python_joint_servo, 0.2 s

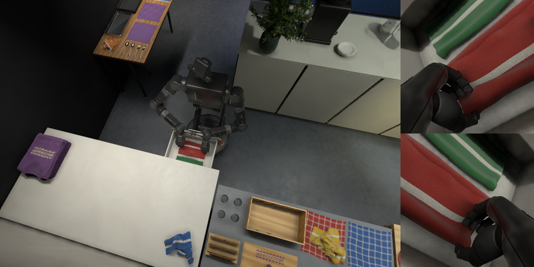R joints 20 40 -60 116 17 -80 63, 305 -144 695, -29 0 -96, 96 0 -29, 34, tips 15 22 124, 21 71 125, 4 71 125, -13 71 122, -27 73 109. L joints 14 19 -54 110 4 -89 57, 304 49 694, -29 0 -96, -96 0 29, 33, tips 16 -22 124, 21 -71 126, 4 -71 125, -13 -71 122, -27 -74 110. Torso joints 302. Base. Camera 847 226 2453, -35 -13 -93, -26 97 -4
right.servo_j([0.341, 0.694, -1.046, 2.027, 0.296, -1.392, 1.100])
right.gripper.move(0.034)
right.move_thumb(0.015, 0.022, 0.124)
right.move_index(0.021, 0.071, 0.125)
right.move_middle(0.004, 0.071, 0.125)
right.move_ring(-0.013, 0.071, 0.122)
right.move_little(-0.027, 0.073, 0.109)
left.servo_j([0.239, 0.336, -0.950, 1.917, 0.074, -1.559, 0.989])
left.gripper.move(0.033)
left.move_thumb(0.016, -0.022, 0.124)
left.move_index(0.021, -0.071, 0.126)
left.move_middle(0.004, -0.071, 0.125)
left.move_ring(-0.013, -0.071, 0.122)
left.move_little(-0.027, -0.074, 0.110)
torso.move(0.302)
base.move(0.000, 0.000, 0.000)

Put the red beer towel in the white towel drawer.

right.servo_j([0.346, 0.698, -1.041, 2.042, 0.304, -1.406, 1.099])
left.servo_j([0.243, 0.334, -0.947, 1.929, 0.077, -1.576, 0.988])
left.gripper.move(0.034)
left.move_thumb(0.015, -0.022, 0.124)
left.move_middle(0.004, -0.071, 0.126)
